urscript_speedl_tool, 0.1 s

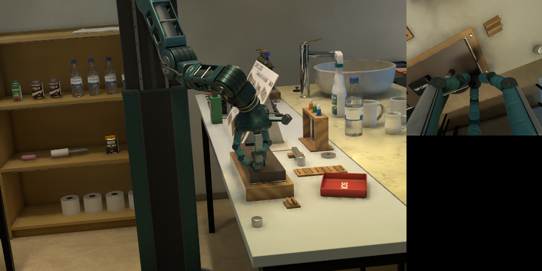R 109 454 1375, 0 100 0, -77 0 -64, 20, tips 0 -17 152, 16 9 152, -16 9 152. Base. Camera 1373, -2 26 97, 100 7 0

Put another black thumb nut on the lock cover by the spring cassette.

speedl(in_tool([0.001, 0.001, 0.016, 0.00, 0.00, 0.00]), a=5)
rq_move(248)
set_thumb([0.000, 0.000, 0.000])
set_index([0.000, 0.000, 0.000])
set_middle([0.000, 0.000, 0.000])
set_base([0.000, 0.000, 0.00])
